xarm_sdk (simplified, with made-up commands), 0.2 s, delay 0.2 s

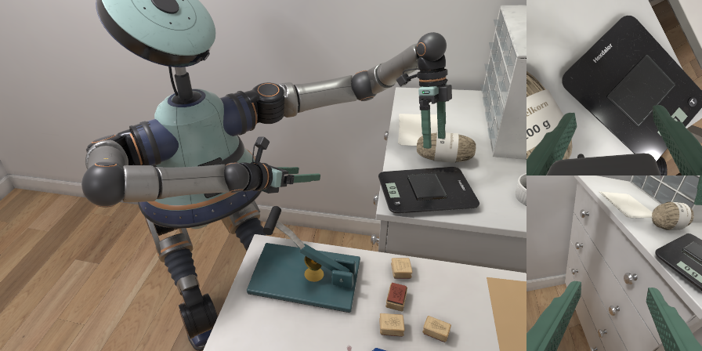R 293 200 110, -13 90 -42, 95 23 20, 68. L 423 512 166, 30 -9 -95, 35 -91 20, 80. Camera 1118 -287 816, -74 33 -59, 47 88 -10
right.set_servo_cartesian([292.8, 200.0, 109.6, 154.8, -62.4, 126.5])
right.set_gripper_position(723)
left.set_servo_cartesian([422.8, 512.3, 165.5, 168.1, -14.1, 23.9])
left.set_gripper_position(850)

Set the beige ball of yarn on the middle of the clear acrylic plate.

right.set_servo_cartesian([300.3, 299.0, 102.1, 162.9, -75.1, 107.2])
left.set_servo_cartesian([392.6, 597.7, 155.7, 164.0, -9.8, 40.4])
